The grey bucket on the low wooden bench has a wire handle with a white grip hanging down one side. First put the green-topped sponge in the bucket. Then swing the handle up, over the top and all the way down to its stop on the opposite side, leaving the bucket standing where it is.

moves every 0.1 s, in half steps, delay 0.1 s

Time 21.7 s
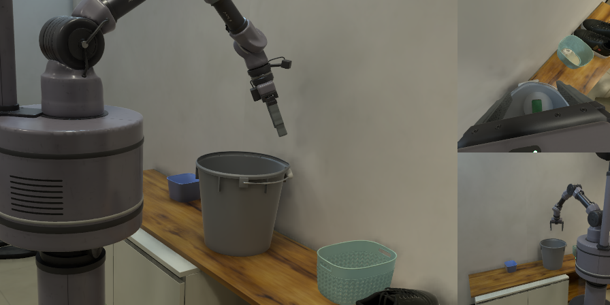C514 R541587661538592501503500400110e466475621

R500500500
hold
hold
hold
hold
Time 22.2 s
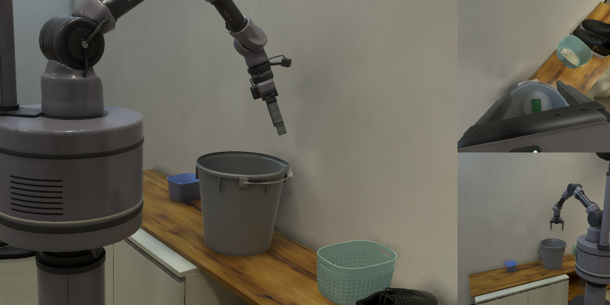C514 R541587661538593501503500400110e466475621

hold
hold
hold
hold
hold
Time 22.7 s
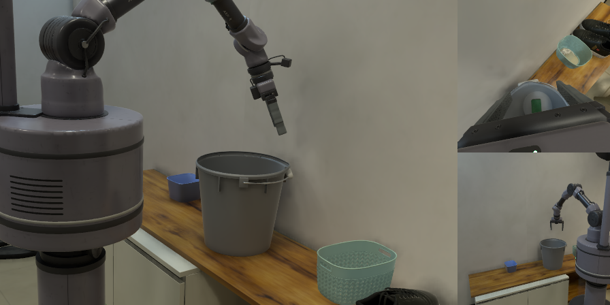C514 R541587661538593501503500400110e466475621

done
